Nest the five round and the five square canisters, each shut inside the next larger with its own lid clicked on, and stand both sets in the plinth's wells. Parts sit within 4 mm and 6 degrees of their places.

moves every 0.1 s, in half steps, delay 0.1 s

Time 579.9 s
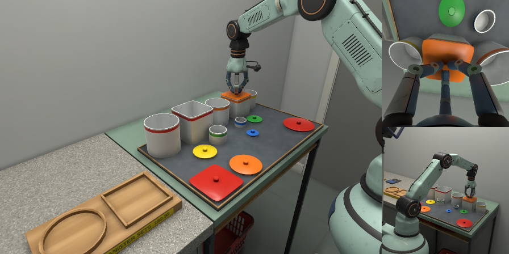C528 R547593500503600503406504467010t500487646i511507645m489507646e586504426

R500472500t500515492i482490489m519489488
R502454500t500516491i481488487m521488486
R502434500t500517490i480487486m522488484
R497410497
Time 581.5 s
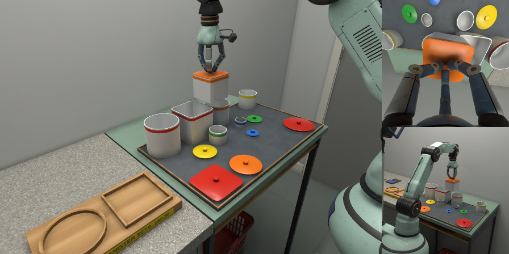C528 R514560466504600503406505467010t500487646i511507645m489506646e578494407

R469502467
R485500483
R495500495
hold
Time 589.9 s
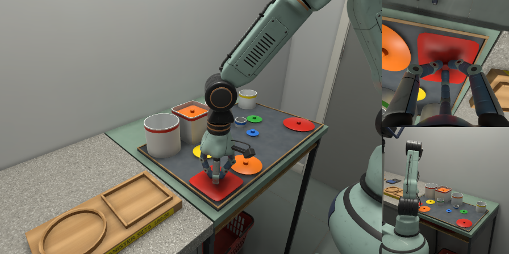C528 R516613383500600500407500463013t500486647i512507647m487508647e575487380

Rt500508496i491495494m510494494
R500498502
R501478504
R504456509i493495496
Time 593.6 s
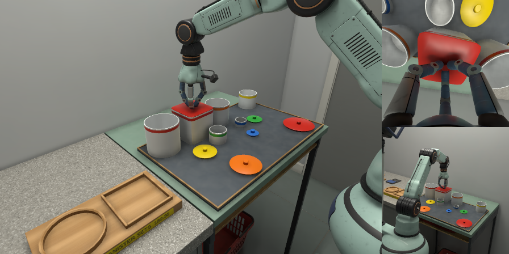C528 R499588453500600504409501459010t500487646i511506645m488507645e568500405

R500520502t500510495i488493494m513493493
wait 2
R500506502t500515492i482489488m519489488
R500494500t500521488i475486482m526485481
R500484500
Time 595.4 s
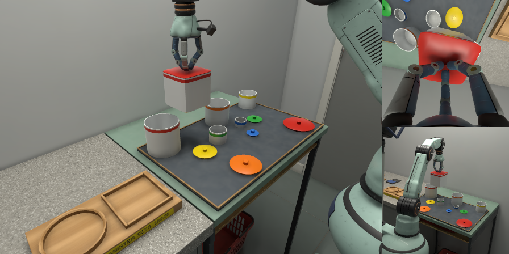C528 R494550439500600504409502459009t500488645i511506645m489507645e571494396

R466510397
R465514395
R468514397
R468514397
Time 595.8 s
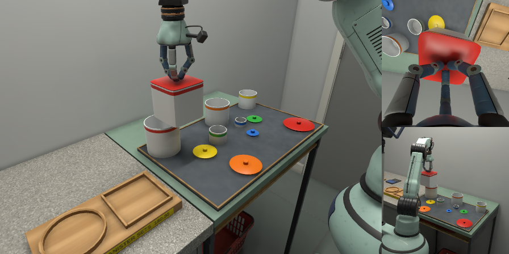C528 R486552414500600504409502459009t500488645i511506645m489507645e569491386

R468514399
R466516397
R467520401
R470534406
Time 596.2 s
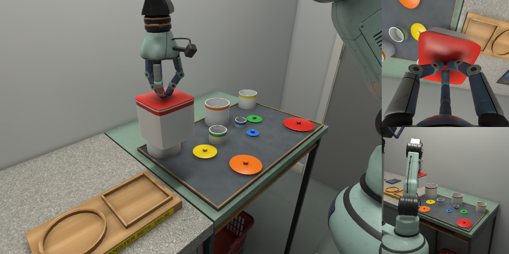C528 R480555394501600504409502459009t500488645i511506645m489507645e566492380

R473548416
R481560439498500500500
R486566460
R493556479
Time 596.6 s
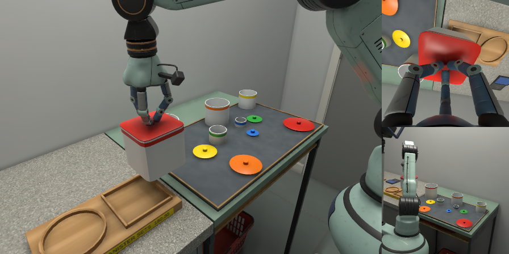C528 R475566376501600504409502460009t500488645i511506645m489507645e561495374

R498540492
R501518498
R502504500
R500498500
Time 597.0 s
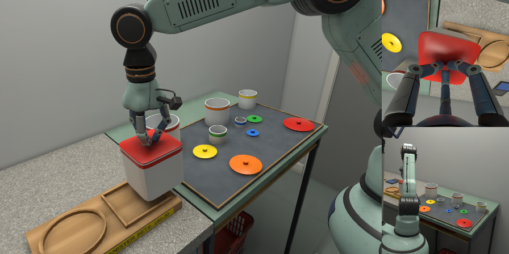C528 R474576373501600503409502460009t500488645i511506645m489507645e559497373

hold
hold
hold
hold
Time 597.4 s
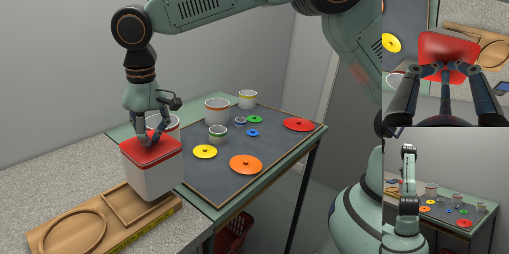C528 R473576373501600503409502460009t500488645i511506645m489507645e559497373

hold
hold
R502498501
hold
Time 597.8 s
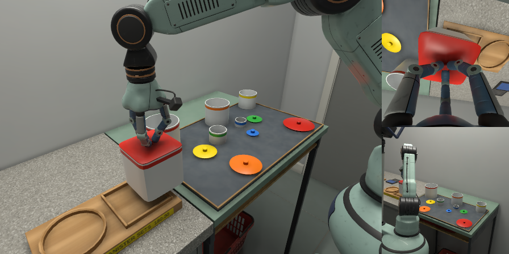C528 R474576373500600503409502460009t500488645i511506645m489507645e559497373

R502496500
hold
hold
hold
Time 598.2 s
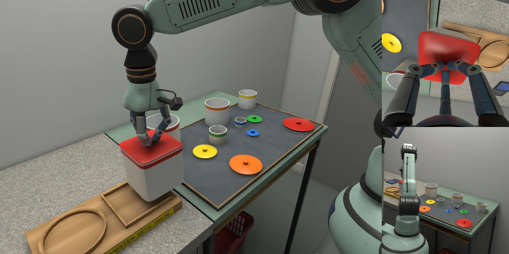C528 R474576373500600503409502460009t500488645i511506645m489507645e559497373

R484498487
R469500475
R456504464498498500500
R451508461
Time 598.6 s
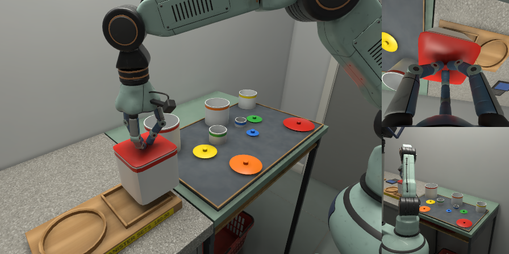C528 R469576370501600503409502459009t500488645i511506645m489507645e556500372

R464516472499498502500
R482520486
R495518495
R500514498
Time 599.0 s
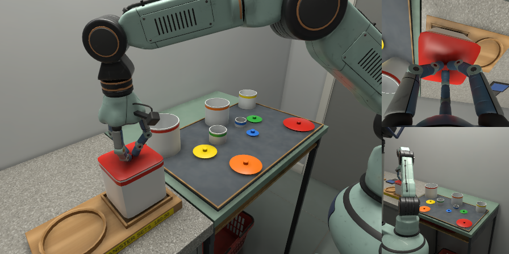C528 R463581365500600502409501458009t500488645i511506645m489507645e549507369

R500514500
R500512500
R500506500
hold
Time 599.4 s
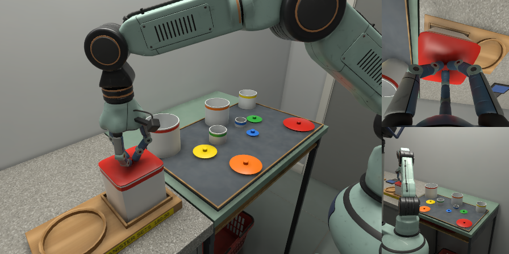C528 R463583365499600502409500458009t500488645i511506645m489507645e549507369

hold
R502504500t500511495i486492492m514492492
Rt500501500i499500500m501500500
Rt500498500i502501500m498501500
R500504500t500497500i503501500m498501500
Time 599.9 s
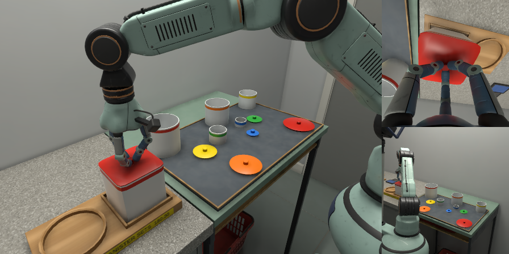C528 R463583365499600502409500458013t500487646i512508645m487508646e549507369

hold
Ri501500500
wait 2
R500490500t500498500
R502476501
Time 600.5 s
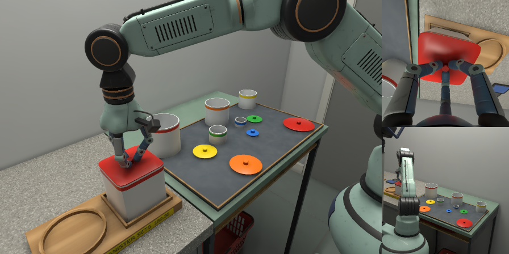C528 R463583365500600502409501458015t500485645i513508645m486509646e549507369

R514468513500502500500
R528470528500504500500t500499500i501501500m499500500
R551484549500508500500t500498501i502501501
R568502565500510500500i502501501m498501501
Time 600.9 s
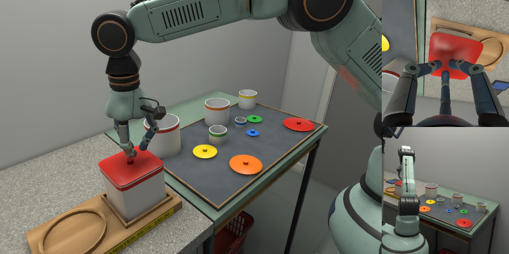C528 R469577370500600502408500461018t500483646i514508645m485509646e555501372

R576514574500510500500i502501501
R577520576500510500500
R579524575500512498500
R578524573500512498500t500499500
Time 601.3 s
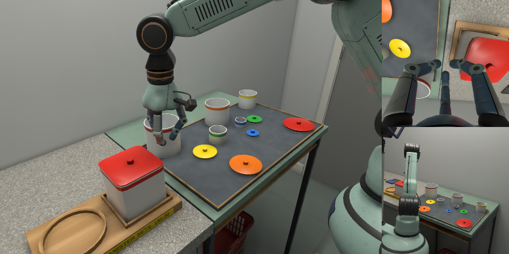C528 R486582387499600502405500469021t500482646i516509646m484509647e568491379

R577526576500510498500
R577526576500510498500
R579526575500512500500
R578524573500512500500
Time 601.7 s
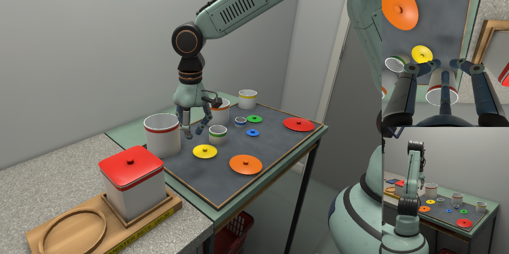C528 R500587401500600501403500476021t500481646i516509646m484509647e576486383

R579524575500510498500
R579526575501510498500
R576526574502512500500
R576524574500512500500
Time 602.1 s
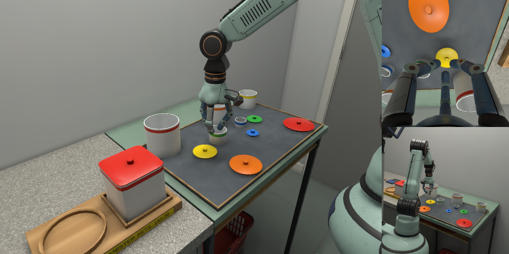C528 R517592418500600500401500484021t500481646i516509646m484509647e585483387

R579524575500512498500
R576526574501510498500
R576526574501510498500
R576526574500510500500
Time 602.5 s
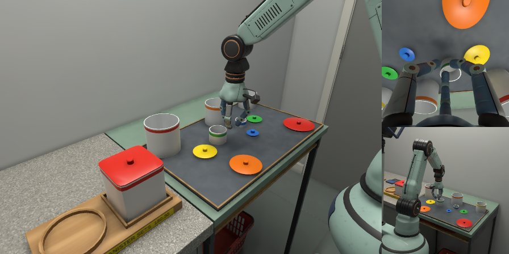C528 R535598435500600500400500493021t500481646i516509646m484509647e590482392

R574528572500510500500
R570530567501510498500
R552530551
R533526533
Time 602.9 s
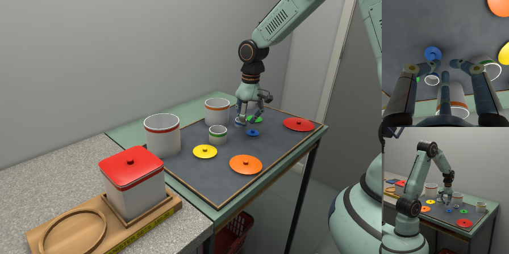C528 R550604450500600499400500500021t500481646i516509646m484509647e593484399

R514516515502502500500
R505506505
hold
hold
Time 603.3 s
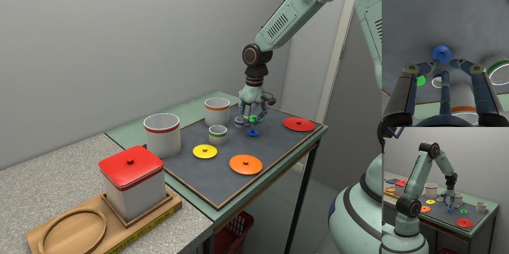C528 R553607453500600500400500501021t500481646i516509646m484509647e593485402

hold
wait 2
R513510495
R522522490
R518528491
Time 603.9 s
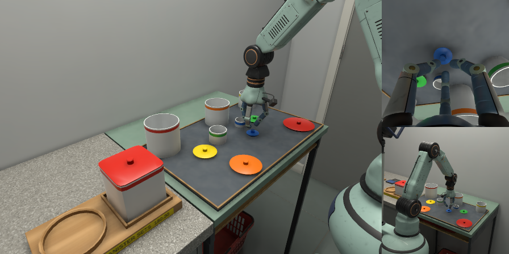C528 R555609452500600500400500501021t500481646i516509646m484509647e593485402

R507528496
R500518500
hold
R500500500
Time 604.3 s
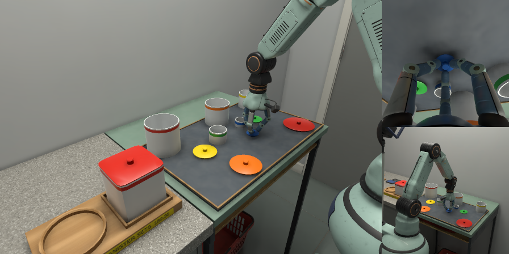C528 R556613451500600500400500501021t500481646i516509646m484509647e592486404

hold
Rt500504500i497498500m504497500
hold
Rt500504500i496498500m505497500
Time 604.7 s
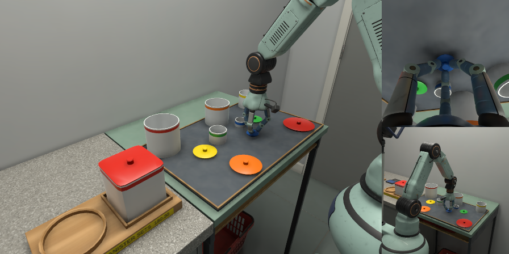C528 R556613451500600500400500501018t500483646i515509646m486508647e592486404

Rt500504500i496498500m505498500
Rt500504500i496498500m503499500
Rt500501499i498498499m504498498
Rt500504497i493496495m508495494
Rt500508496i488493493m513493492
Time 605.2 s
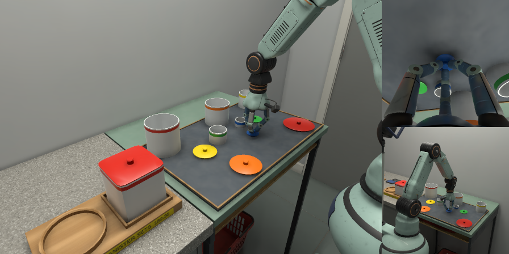C528 R556613451500600500400500501012t500485647i513507647m489506647e592486404

R500496500t500509496i488494493
R499476504t500509496
R495456512
R486448536
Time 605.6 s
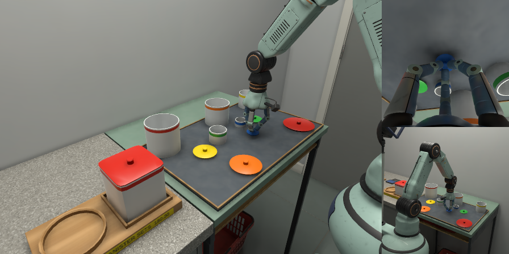C528 R556611452500600500400500501010t500486646i512506646m490506646e593485403

R477450564
R471472588
R467492599
R472504579
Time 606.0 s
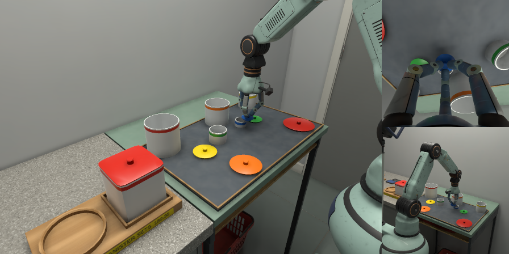C528 R552601464500600500400500501010t500487646i512507646m490506646e592487406

R481506554
R490504527
R496502509
hold
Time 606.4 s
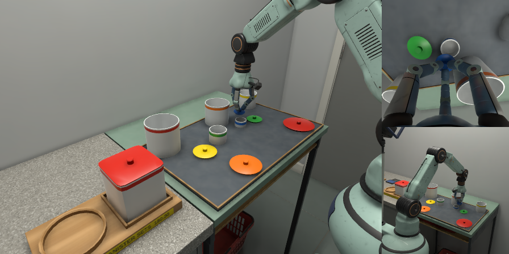C528 R547602477500600500400500501010t500487646i512507646m490506646e588494415

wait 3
R500500500
hold
hold
R501502481498500499500m511493494
R503506464497498497500
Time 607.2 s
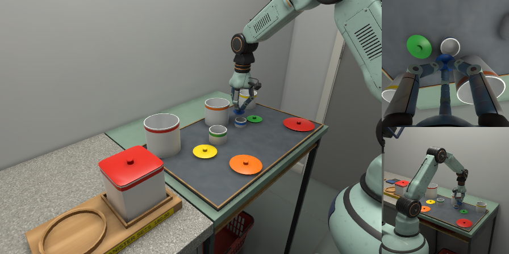C528 R547602477500600500400500501010t500487646i512507646m490506646e588494415

R503514464497498497500
R504522474
R501522489500500498500
R499520496
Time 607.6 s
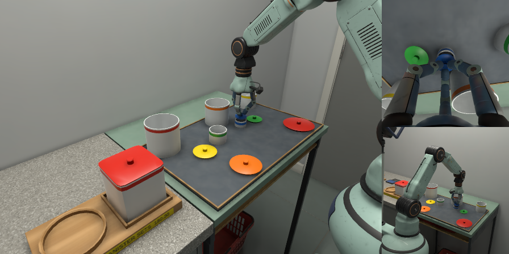C528 R548605470502600498400502500010t500487646i512507646m489506646e588493413

R500518498
R500516500
R500516500
hold
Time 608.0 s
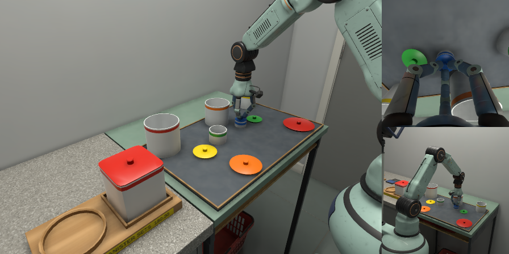C528 R548608470502600499400502500010t500486646i512507646m489506646e587494413

R500514500
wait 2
R500504500
R500496500
R500488500
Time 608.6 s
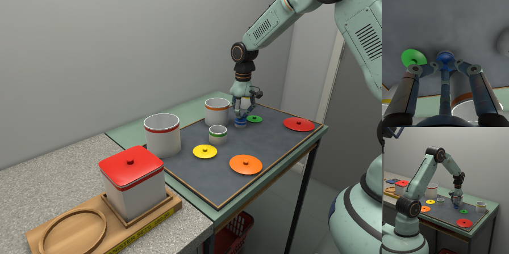C528 R548608470502600499400502500010t500486646i512507646m489506646e587494413

R500478498
R496458491
R491444480
R477440458
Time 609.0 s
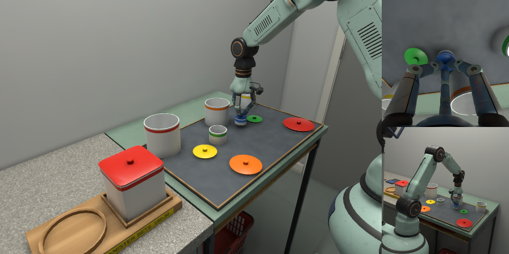C528 R547603469502600498400502500010t500486646i511507646m489505646e588492411

R464446437
R447462429
R433478430
R423490441
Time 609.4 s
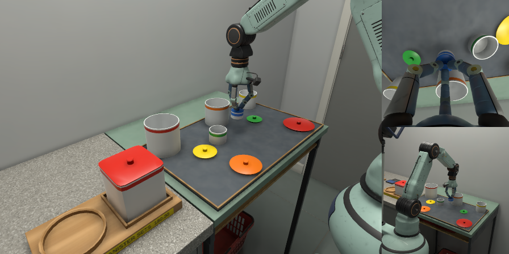C528 R538591455503600499400503500010t500486646i511507646m489505646e588486400

R422496452
R438506468
R461512483
R480508493
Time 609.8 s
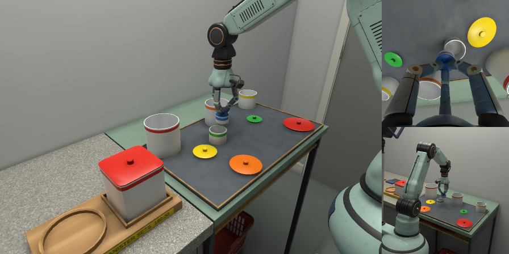C528 R524591446503600499400503500010t500486646i511507646m489505646e583488399

R493502498
hold
hold
hold
hold
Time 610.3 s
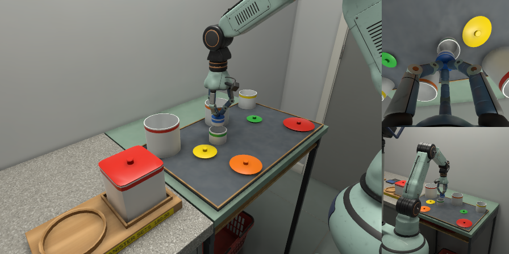C528 R522592445503600498400503500010t500486646i511507646m489505646e582489399

hold
R499506486500502498500
R498514476499502496500
R499534480
R500552492
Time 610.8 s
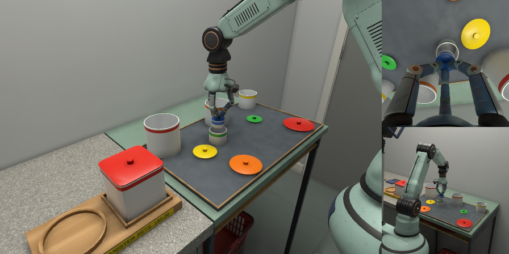C528 R522593442504600498400504501010t500486646i511507646m489505646e581489399

R500556500
R500552500
R500538500
R500522500
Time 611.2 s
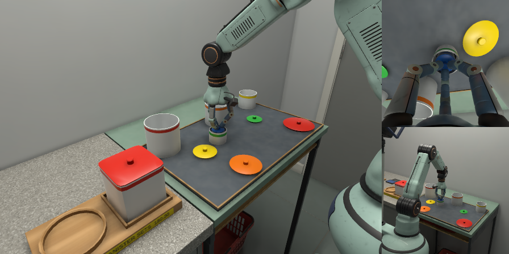C528 R522605441505600498400505501010t500486646i511507646m489505646e577492401

R500508500
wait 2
Rt500507496i492496496m508495495
Rt500502499i497499499m503498499
Rt500499500i501501500m499501500
Rt500498500i502501500m498501500
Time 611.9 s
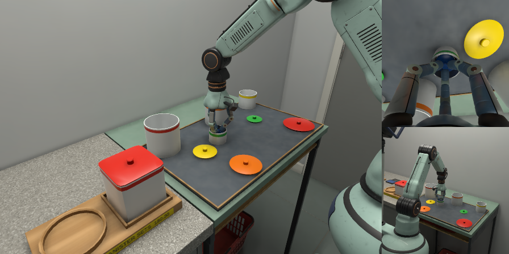C528 R522607441504600498400504501013t500485646i513507646m489506646e576493402

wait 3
Rm498501501
hold
hold
R500490500t500498500i503502500m495503501
R502480501
R518476508i502501500m495503500
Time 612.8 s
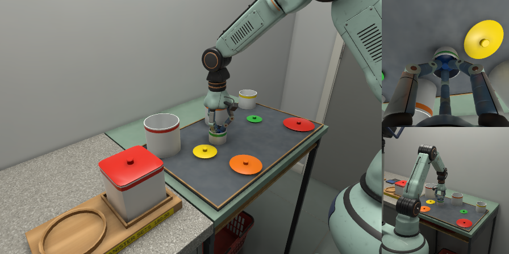C528 R522606441504600498400504501017t500483646i515508646m486507646e577492401

R541482514i501501501m498502500
R567490529500500502500
R586500540t500499501
R591506551500500502500
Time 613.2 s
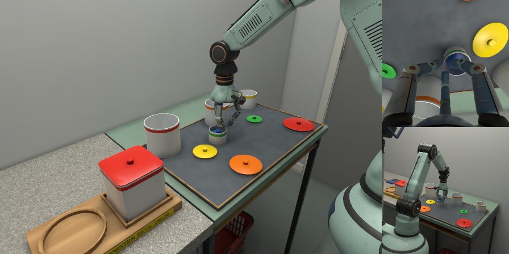C528 R532603446503600498400503501022t500482646i516509646m483510646e585488401

R588510562
R580512573502500501500
R573512578
R564510581502500501500
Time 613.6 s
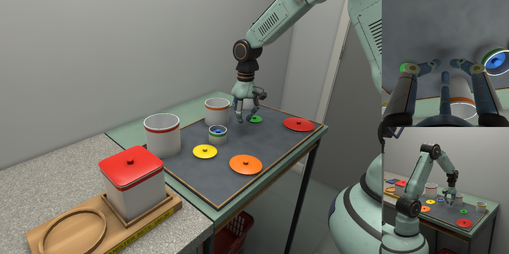C528 R549605458501600498400501501022t500481647i516510646m483510646e590488405

R554510583
R537510567
R522506546502500500500
R510502524
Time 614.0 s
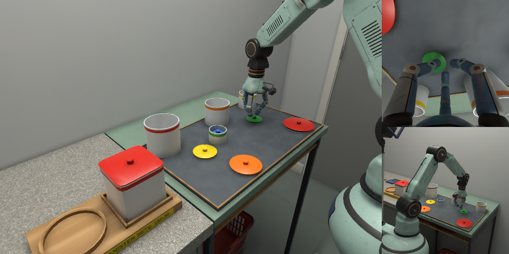C528 R560607475500600499400500501022t500481647i516510646m483510646e593492414

hold
R500500502
hold
hold
hold
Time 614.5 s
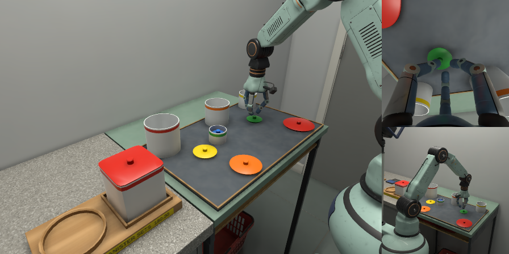C528 R562607478500600500400500501022t500481647i516510646m483510646e593493416

hold
R511512510
R521524517
R516528513
R505528505
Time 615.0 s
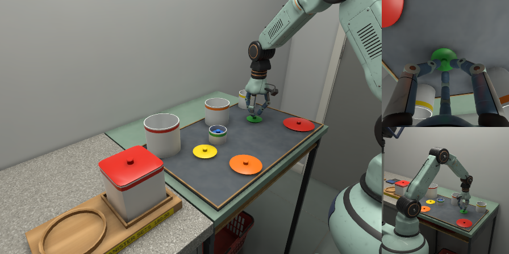C528 R564610481500600500400500501022t500481647i516510646m483510646e593494418

R500516500
R500506498
hold
hold
Rt500506500i496498500m504498500
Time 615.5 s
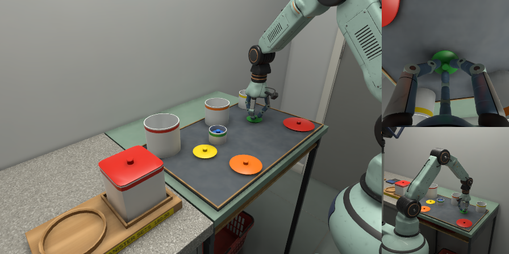C528 R565613481500600500400500501022t500481647i516510646m483510646e593495420

hold
Rt500506500i496497500m504497500
Rt500506500i496497500m504497500
Rt500501500i500499500m502499500
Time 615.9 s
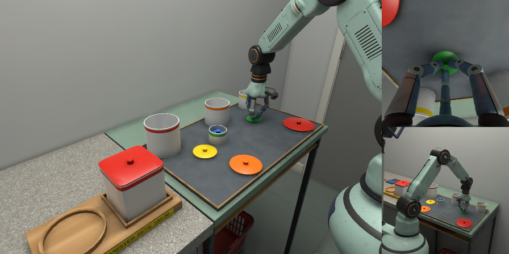C528 R565613481500600500400500501013t500487648i513508647m487508647e593495420

Rt500504497i495497497m505497497
Rt500508495i490494494m509495494
Rt500511494i487493492m512493492
R500498500m512493493
R497484495
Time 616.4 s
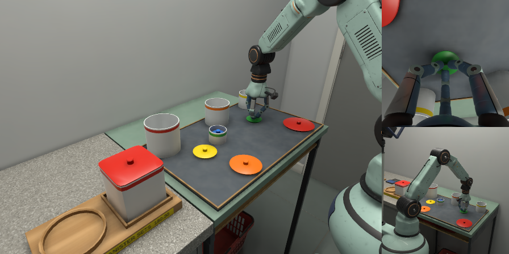C528 R565613481500600500400500501010t500488646i512507646m488507646e593495420

R492468485i488493494
R478460462
R463462441
R448464431
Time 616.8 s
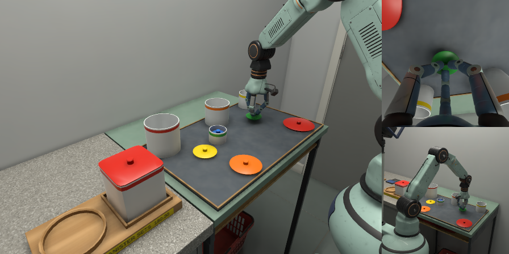C528 R561607475500600500400500501010t500488646i512507646m488507646e593490412

R439470429
R430476433
R425478440
R421480448
